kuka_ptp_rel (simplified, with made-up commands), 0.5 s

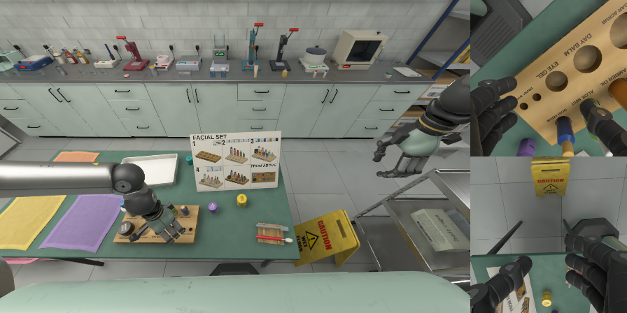R joints -7 123 5 115 -71 28 -57, 411 -468 356, 1 0 -100, -100 -1 -1, 36, tips 0 -28 145, 23 26 146, 0 26 146, -23 26 146. L joints 89 58 -119 135 -67 -21 29, 320 246 103, 0 -2 -100, 70 71 -2, 69, tips 0 45 145, 23 -43 146, 0 -42 146, -23 -43 147. Torso joints 842. Base. Camera 131 -2 744, 64 -2 -77, -2 -100 0

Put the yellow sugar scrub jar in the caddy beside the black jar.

R: PTP_REL {A1 0.17, A2 0.00, A3 -0.03, A4 0.09, A5 -0.08, A6 0.03, A7 0.02}
L: PTP_REL {A1 -1.55, A2 -21.08, A3 3.59, A4 -3.53, A5 -3.10, A6 1.51, A7 19.03}
L: GRIP(70.0)
